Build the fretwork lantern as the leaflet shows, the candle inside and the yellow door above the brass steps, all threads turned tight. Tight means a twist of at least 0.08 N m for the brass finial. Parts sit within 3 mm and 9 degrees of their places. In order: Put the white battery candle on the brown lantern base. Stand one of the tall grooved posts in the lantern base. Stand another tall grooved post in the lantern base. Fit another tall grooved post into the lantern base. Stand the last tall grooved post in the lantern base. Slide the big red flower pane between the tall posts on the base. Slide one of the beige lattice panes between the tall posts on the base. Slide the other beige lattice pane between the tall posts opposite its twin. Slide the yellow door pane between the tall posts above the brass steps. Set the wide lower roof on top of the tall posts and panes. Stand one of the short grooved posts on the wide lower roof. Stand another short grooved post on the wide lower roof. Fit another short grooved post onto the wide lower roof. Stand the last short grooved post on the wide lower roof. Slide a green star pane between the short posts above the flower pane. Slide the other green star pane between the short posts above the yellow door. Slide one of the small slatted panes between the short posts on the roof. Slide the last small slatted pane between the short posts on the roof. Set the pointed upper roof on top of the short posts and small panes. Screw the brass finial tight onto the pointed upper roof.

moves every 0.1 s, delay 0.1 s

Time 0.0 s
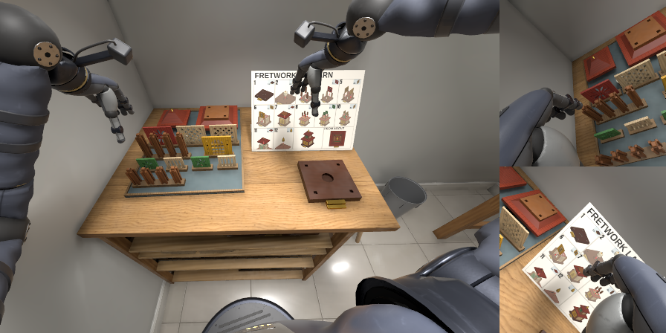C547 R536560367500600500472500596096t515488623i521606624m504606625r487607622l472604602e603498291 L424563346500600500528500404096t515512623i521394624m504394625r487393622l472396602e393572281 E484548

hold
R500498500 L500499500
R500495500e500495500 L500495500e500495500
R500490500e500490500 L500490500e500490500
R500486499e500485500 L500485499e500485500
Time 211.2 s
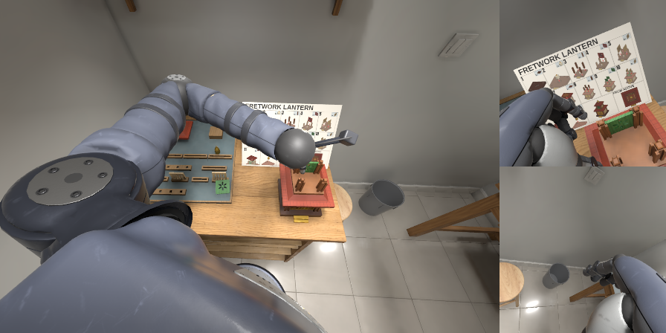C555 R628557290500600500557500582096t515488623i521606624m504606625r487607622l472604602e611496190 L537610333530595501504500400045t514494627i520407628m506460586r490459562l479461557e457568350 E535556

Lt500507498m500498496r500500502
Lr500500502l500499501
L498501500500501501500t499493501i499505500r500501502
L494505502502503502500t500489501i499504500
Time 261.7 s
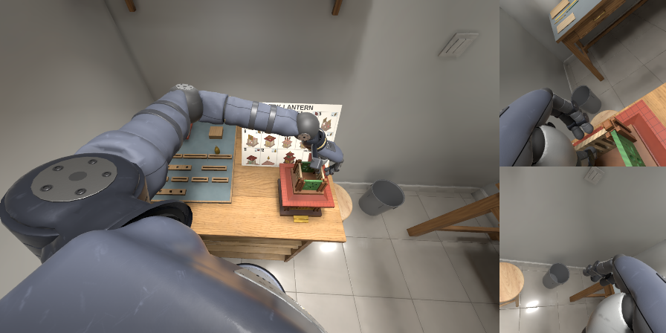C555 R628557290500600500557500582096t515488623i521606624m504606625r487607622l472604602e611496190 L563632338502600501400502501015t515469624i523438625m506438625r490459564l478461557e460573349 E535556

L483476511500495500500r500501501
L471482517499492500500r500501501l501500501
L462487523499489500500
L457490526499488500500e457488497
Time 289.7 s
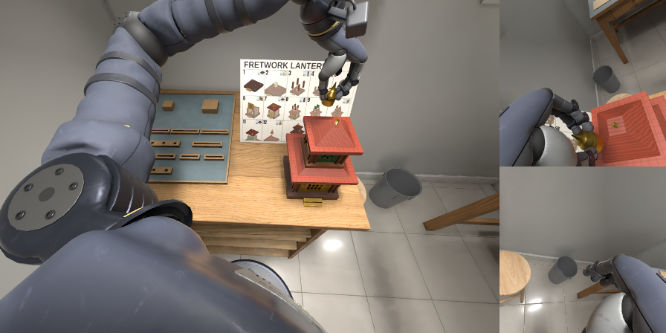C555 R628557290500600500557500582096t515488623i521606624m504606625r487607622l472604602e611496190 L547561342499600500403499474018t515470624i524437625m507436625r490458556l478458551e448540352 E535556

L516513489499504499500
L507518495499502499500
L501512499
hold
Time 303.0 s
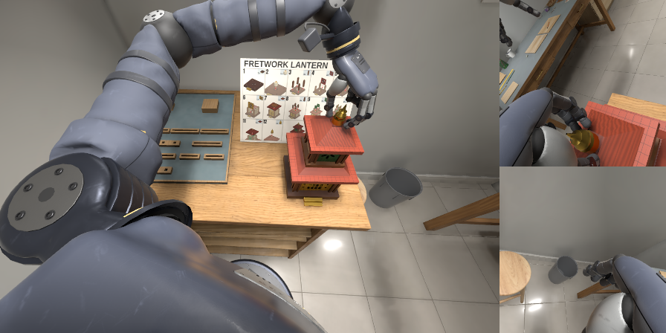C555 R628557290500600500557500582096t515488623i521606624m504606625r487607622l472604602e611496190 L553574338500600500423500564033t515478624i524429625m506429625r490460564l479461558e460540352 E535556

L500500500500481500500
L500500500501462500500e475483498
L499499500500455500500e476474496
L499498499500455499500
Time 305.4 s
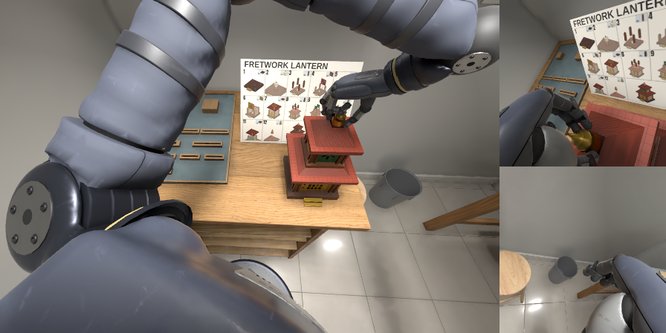C555 R628557290500600500557500582096t515488623i521606624m504606625r487607622l472604602e611496190 L554574338500600500575500433023t515473624i524434625m507434625r490460566l479461559e496507330 E535556

Lt502484495i499506498m499505497r500500497
Lt502483495m500507497r500500497l501500497
Lt502483495i499509498m500508498r500500497
Lm500508498r500500497l501499498
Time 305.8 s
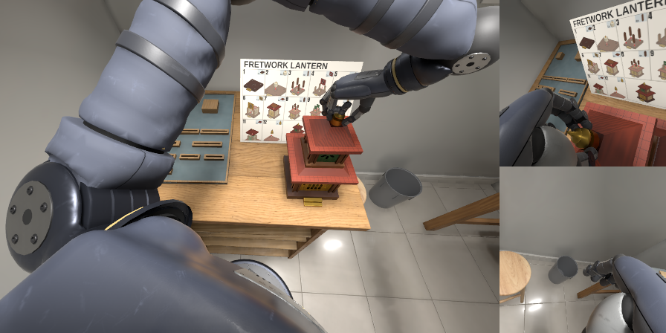C555 R628557290500600500557500582096t515488623i521606624m504606625r487607622l472604602e611496190 L554574338500600500575500433020t515469623i524434625m506434624r490460563l479461557e496507330 E535556

Lr500500497l500500498
L500500500r500500497l500500498
L500501500500502500500l500500498
L499501500499519500500r500499497l500499498
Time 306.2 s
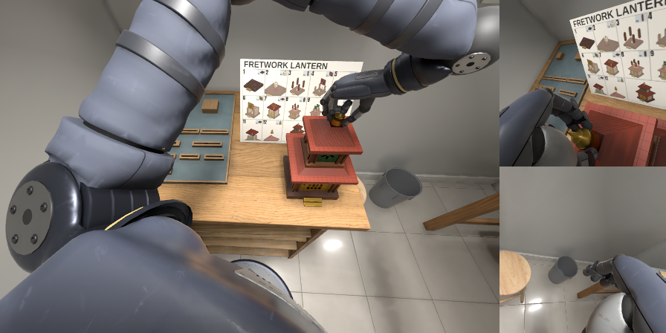C555 R628557290500600500557500582096t515488623i521606624m504606625r487607622l472604602e611496190 L554574338500600500574500433020t515470624i524434625m506435625r490460559l479460554e496507330 E535556

L499501501499539500500e476490508
L500501501500550500500
L500501500500553500500t501483495r500499499l500499499
L500501500500552500500e457500516
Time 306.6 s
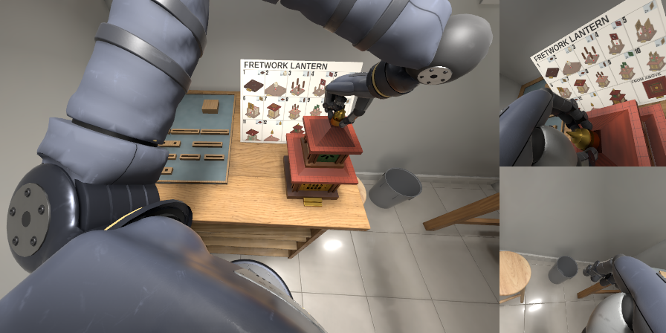C555 R628557290500600500557500582096t515488623i521606624m504606625r487607622l472604602e611496190 L554575338500600500526500403020t515470624i523434625m506435624r490459557l479459552e488505334 E535556

L500501501499552500500
L500501500499552500500r499499499e452511518
L500501500500552500500
L500501500500551500500
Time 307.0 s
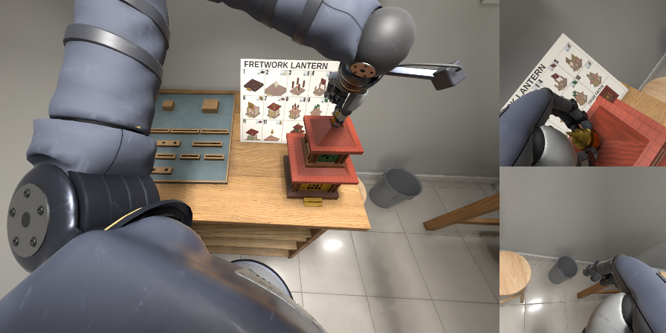C555 R628557290500600500557500582096t515488623i521606624m504606625r487607622l472604602e611496190 L553574338499600500451499413020t515470624i523434625m506435625r490458556l478459551e469507341 E535556

L500501500499550500500e462524513
L501501500499547500500
L501501500500544500500
L501501500500543500500
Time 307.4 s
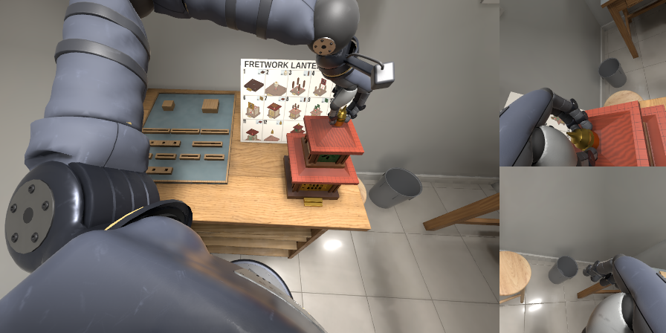C555 R628557290500600500557500582096t515488623i521606624m504606625r487607622l472604602e611496190 L554574338499600500406499467020t515470624i523434625m506435625r490458556l478459551e453516346 E535556

L501501500500542500500e498537512
L501501500499542500500e508548513
L500501500499545500500e518546510
L500501500500549500500
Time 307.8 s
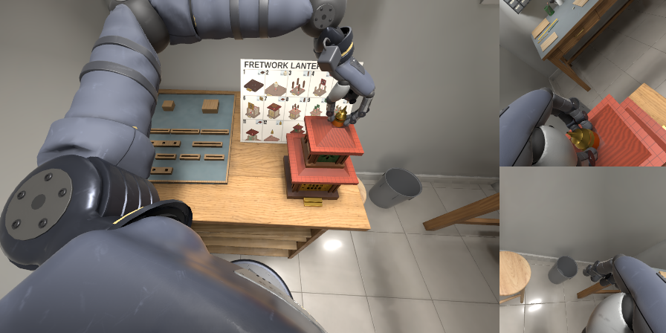C555 R628557290500600500557500582096t515488623i521606624m504606625r487607622l472604602e611496190 L554574338500600500404500528020t515470624i523435625m506435624r490458556l478459551e452531351 E535556

L501501499500535500500
L501501498500515500500
hold
L499501499500501501500
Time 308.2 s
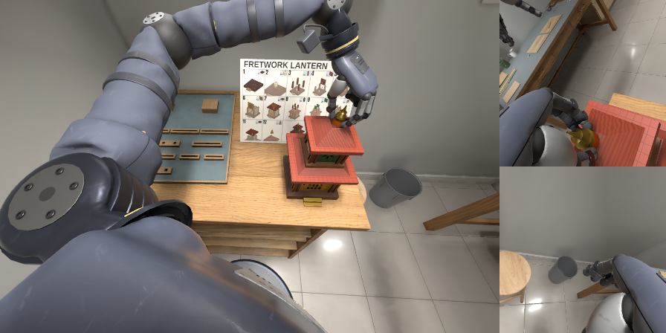C555 R628557290500600500557500582096t515488623i521606624m504606625r487607622l472604602e611496190 L554574338501600500423500564020t515470624i523435625m506435624r490458556l478459551e459540352 E535556

hold
Lt500483494r500499500
hold
Lt500485495i499507498m500506498
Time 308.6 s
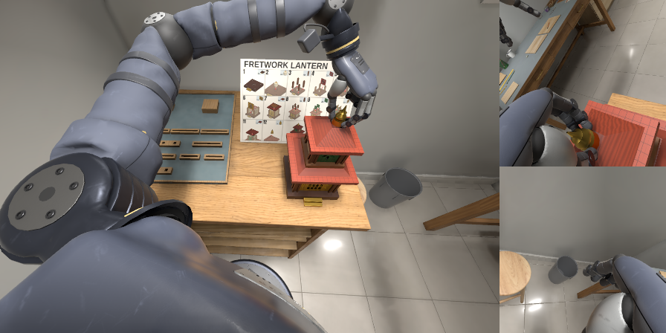C555 R628557290500600500557500582096t515488623i521606624m504606625r487607622l472604602e611496190 L554574338500600500423500564020t515470624i523435625m506435624r490457556l478459551e460540352 E535556

Lt500494498i500503499m500503499
Lt501500500i500499500m500499500r500501500
Lt501501500i500498500m500498500
Lt501502500i500496500m500497500
Lt500503500i500496500m500496500
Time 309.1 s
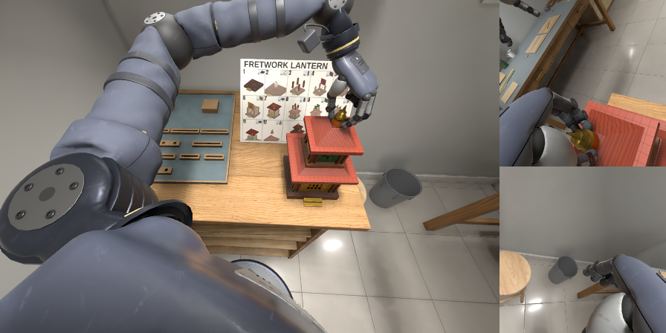C555 R628557290500600500557500582096t515488623i521606624m504606625r487607622l472604602e611496190 L554574338500600500423500564023t515472624i524433625m506434625r490458556l478459551e460540352 E535556

Lt500503500i500498500
hold
Lt500502500i500499500r500501504l500501503
Lt500502500m500499500
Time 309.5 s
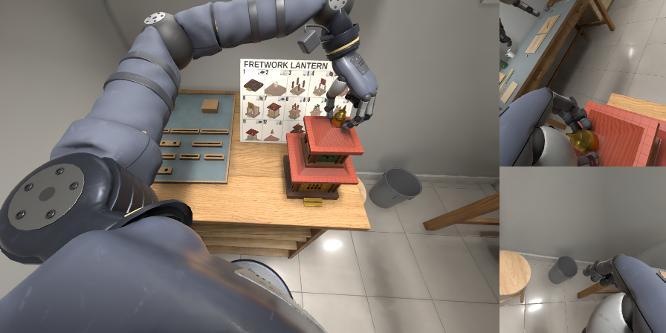C555 R628557290500600500557500582096t515488623i521606624m504606625r487607622l472604602e611496190 L554575338500600500423500564030t515475624i524430625m506430625r490458556l478459551e460540352 E535556

hold
L500499500m500499501r500501505l501502503
L500499500500498500500l501502503
L500499500500483500500r500500504l501501503
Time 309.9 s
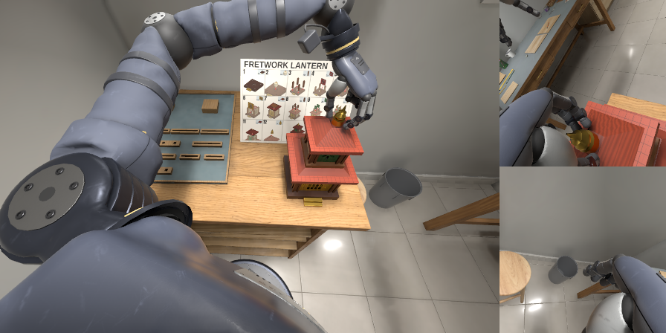C555 R628557290500600500557500582096t515488623i521606624m504606625r487607622l472604602e611496190 L554574338500600500423500564033t515477624i524429625m506429625r490460562l478461556e460540352 E535556

L499500500501464500500r500500502
L499499500501455500500r500500502l500500502e475475496
L499499499500455499500
L500499499500456499500
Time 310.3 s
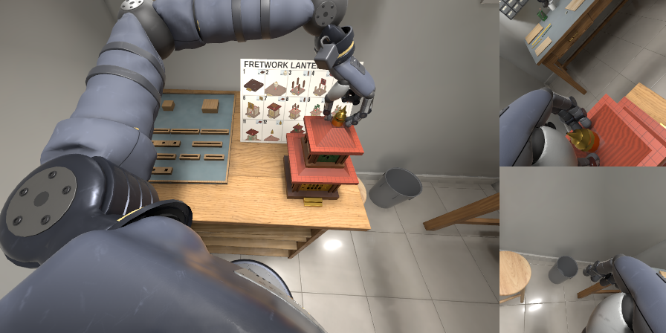C555 R628557290500600500557500582096t515488623i521606624m504606625r487607622l472604602e611496190 L554574338499600501402499518033t515477624i524429625m506429626r490460566l479461559e453535351 E535556

L501500500499456500500e501474494
L501500500499455500500
L500499500500452500500
L500499500500449500500
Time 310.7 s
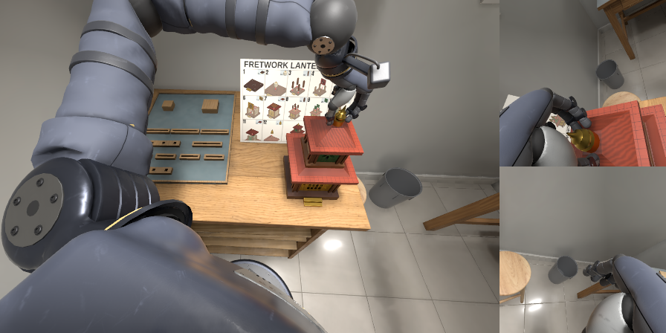C555 R628557290500600500557500582096t515488623i521606624m504606625r487607622l472604602e611496190 L553575338499600499411499454033t515477624i524429625m506429626r490460566l478461559e453524349 E535556

L501499500500448500500
L501500500501447500500e546480487
L501500500501447500500e548477482
L500500499500447500500
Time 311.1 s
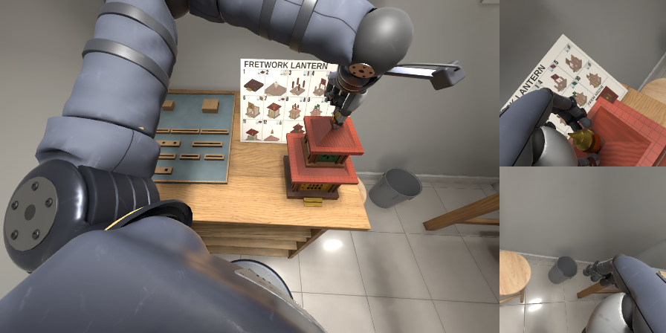C555 R628557290500600500557500582096t515488623i521606624m504606625r487607622l472604602e611496190 L554574338500600500468500405033t515477624i524429625m506429626r490460566l478461559e468516345 E535556

L500500499499447501500e546486478
L500501499499447501500e543487476
L500499500500447501500e539490476
L500500499500450500500e533495479
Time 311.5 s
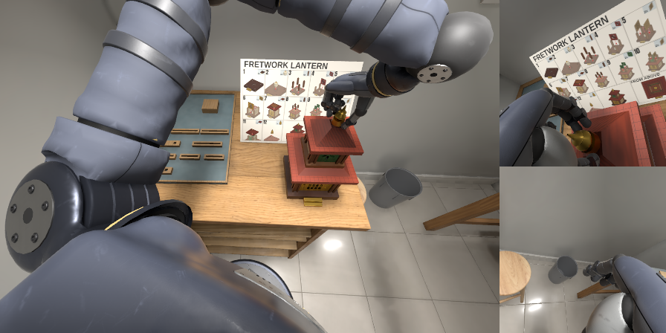C555 R628557290500600500557500582096t515488623i521606624m504606625r487607622l472604602e611496190 L554574338500600500544499410033t515477624i524429625m506429626r490460566l478461559e487509336 E535556

L500500499500467500500
L500500500500487500500
hold
Lt500498501i500502501m500504500
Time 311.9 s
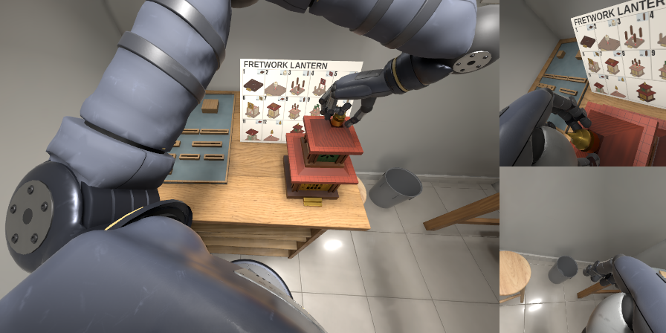C555 R628557290500600500557500582096t515488623i521606624m504606625r487607622l472604602e611496190 L554574338500600500576500435033t515477624i524429625m506429626r490460566l478461559e496508331 E535556

Lt500491501i500510501m500506500
Lt500494500i500507500m500506500
Lt500497500i500506500m500506500
Lt501495499i500504499m500502499
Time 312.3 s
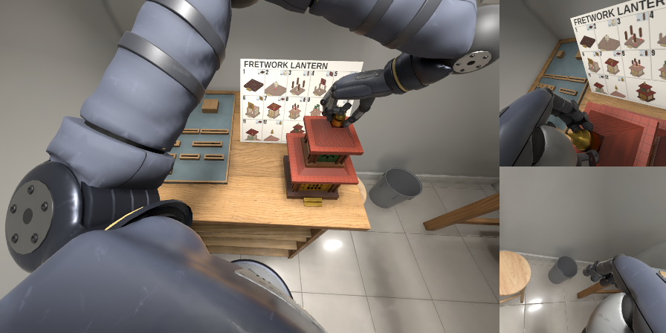C555 R628557290500600500557500582096t515488623i521606624m504606625r487607622l472604602e611496190 L554574338500600500575500434023t515473625i524435626m506435626r490460566l478461559e496508331 E535556

Lt501487497i499507498m500504498r500500498l501499498
Lt502484495i499508497m500505497r500500497
Li499507498r500500497l501499497
Li498508498m500506498r500500497
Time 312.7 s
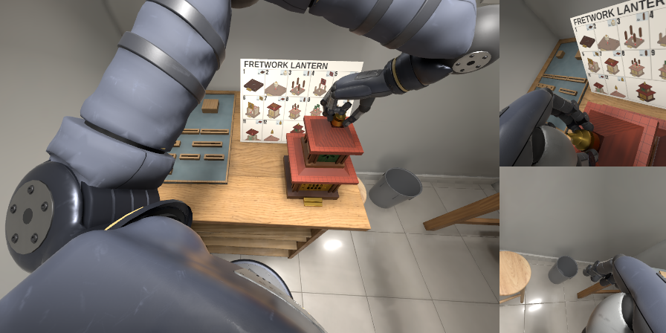C555 R628557290500600500557500582096t515488623i521606624m504606625r487607622l472604602e611496190 L554574338500600500575499434020t515471624i524436626m506436625r490460564l479461557e496508331 E535556

L499500500t501485496i498509498r500500497l500500498
L499500500500502500500r500500497l500500498
L499500500500519500500
L500501500500540500500r500499497l500499498e477491508
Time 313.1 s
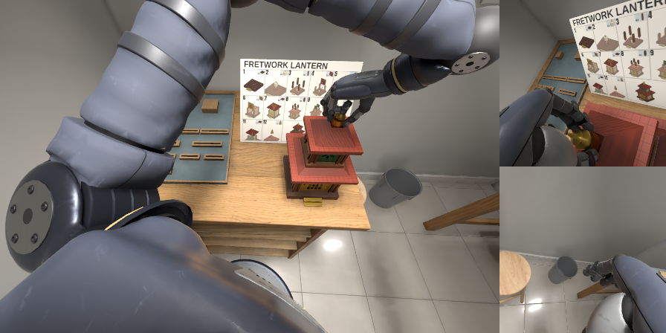C555 R628557290500600500557500582096t515488623i521606624m504606625r487607622l472604602e611496190 L554574338500600500572500431020t515471624i524437626m507436625r490460560l479460554e496508331 E535556

L499501500500550500500
L499500500500552500500t502485496r500499497l500499498e462494514
L500500501500552500500t502483496i499510497m499507498l500499498
L500501500499553500500t502482495r500499498
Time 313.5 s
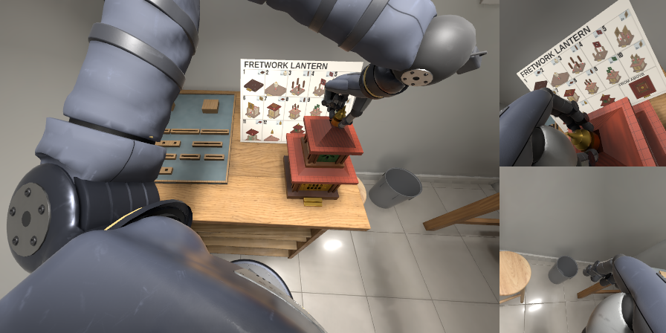C555 R628557290500600500557500582096t515488623i521606624m504606625r487607622l472604602e611496190 L554575338500600500508500400020t515471624i524437626m507436625r490459557l478459552e484505336 E535556

L499501500499553500500t502481494m500507497e452511518
L499501500500552500500t502483495r499498499
L500501500500551500500t502484495i498509497m500506497
L500501500500550500500t501485496m500506498e462523512
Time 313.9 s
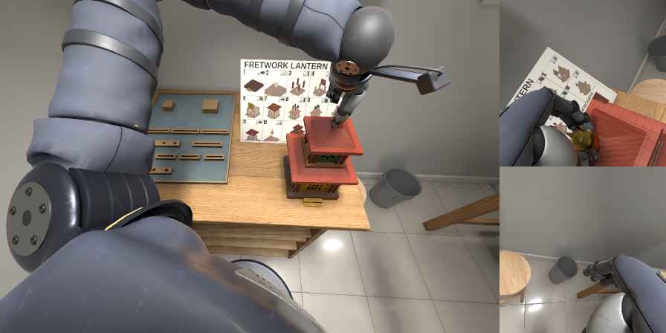C555 R628557290500600500557500582096t515488623i521606624m504606625r487607622l472604602e611496190 L554575338500600500436500424019t515471625i525437626m506436625r490457556l478458551e464510343 E535556

L500501500500547500500
L500500500500544500500t502484495
L500501500500543500500
L500501500500542500500e498537511
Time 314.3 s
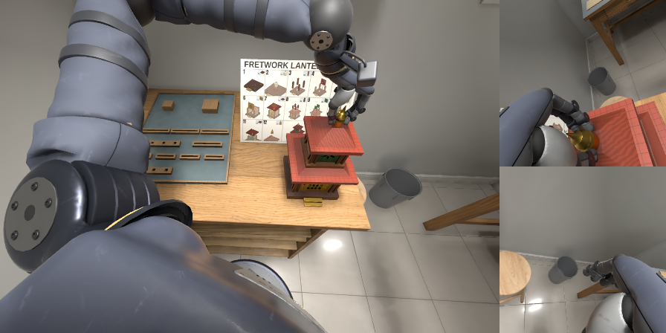C555 R628557290500600500557500582096t515488623i521606624m504606625r487607622l472604602e611496190 L554575338499600500402499481020t515471624i524437626m507436625r490457556l478458551e452519347 E535556

L500500500500542500500e508547512
L500501501500546500500e518547510
L500501500500549500500t502482495i498510497m499507497
L500500500500535500500
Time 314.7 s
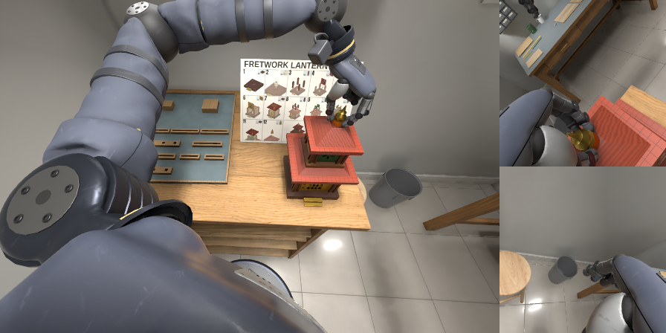C555 R628557290500600500557500582096t515488623i521606624m504606625r487607622l472604602e611496190 L554575338500600500411500545020t515471624i524437626m507436625r490457556l478458551e454537352 E535556

L500500499500515500500
Lt501484495m500506498
Lt501487497i498508498m500504499
hold
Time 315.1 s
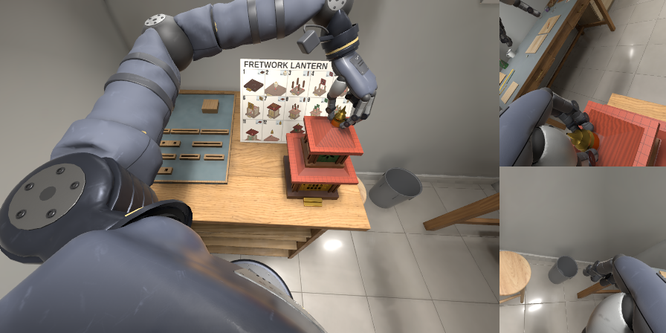C555 R628557290500600500557500582096t515488623i521606624m504606625r487607622l472604602e611496190 L553575338500600500423500564020t515471624i524437626m506436625r490457556l478458551e460541352 E535556

Lt501489497i499507498
Lt500495499i500503499m500502499
Lt500501500i500499500m500499500
Lt500501500i500498500m500498500
Lt500502500i500497500m500497500
Lt500503500i500496500m500496500
Lt500506500i500493500m500495500r500502504l501502502
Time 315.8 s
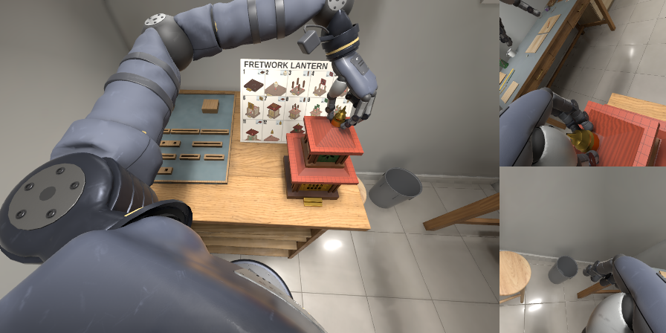C555 R628557290500600500557500582096t515488623i521606624m504606625r487607622l472604602e611496190 L554575338500600500423500564024t515474625i524434626m506434625r490457556l478458551e460541352 E535556

Lt500504500i500495500r500501504l501503503
L500500501r500502507l500501505
Ll500500503
L500500500i500501500r500499503l500500502
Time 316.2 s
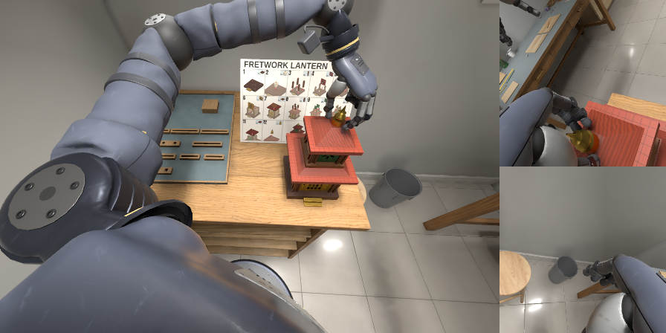C555 R628557290500600500557500582096t515488623i521606624m504606625r487607622l472604602e611496190 L554575338500600500423500564034t515478625i524428626m506429625r490459561l478461554e460541352 E535556

Lt500499500r500500502l501500502
Lr500500502
Ll500500502
L500499500500499500500r500501501l500500502
L500499500500483500500
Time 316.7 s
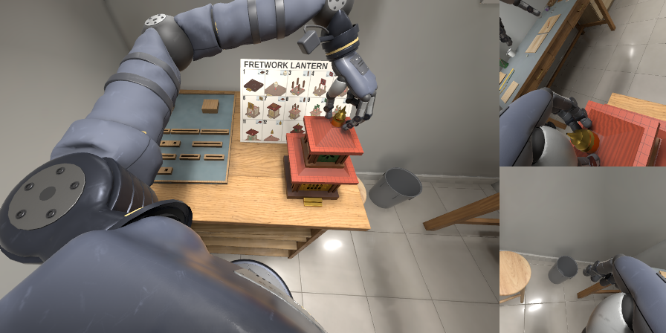C555 R628557290500600500557500582096t515488623i521606624m504606625r487607622l472604602e611496190 L554575338500600500423500563033t515477625i524429626m506429625r490459565l478461558e460541352 E535556

L500500500501464500500r500500501
L499500500500455500500e475474496
L498498499500455499500
L499498499500455499500
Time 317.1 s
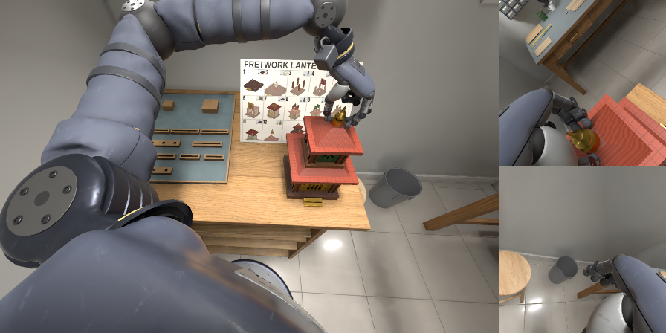C555 R628557290500600500557500582096t515488623i521606624m504606625r487607622l472604602e611496190 L554575338499600500402499518033t515477625i524429626m506429625r490460566l478461559e453535351 E535556

L501500499500456500500
L501500500499456500500
L501500500500453500500
L501500500500449500500e532475492
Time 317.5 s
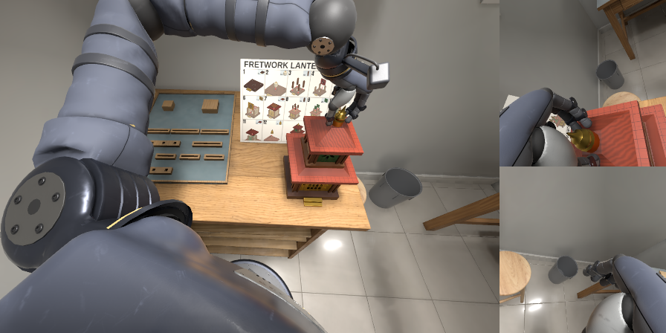C555 R628557290500600500557500582096t515488623i521606624m504606625r487607622l472604602e611496190 L553575338499600500411499454033t515477625i524429626m506429625r490460566l478461559e453526349 E535556

L501499500500447500500
L501499500500447500500
L501500500500447500500e548480483
L500500500500447500500
